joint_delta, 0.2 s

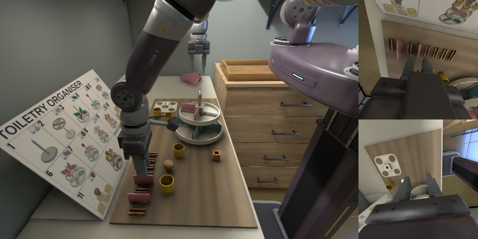R joints 20 40 -6 125 0 21 -110, 389 -307 209, 0 0 -100, -100 0 0, 42. L joints -1 69 5 70 0 35 0, 559 183 80, 0 0 -100, 0 -100 0, 24. Torso joints 868. Base. Camera 437 529 449, 5 -85 -52, -100 -4 -2

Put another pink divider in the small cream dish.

L499509501494500497501500 B500500500
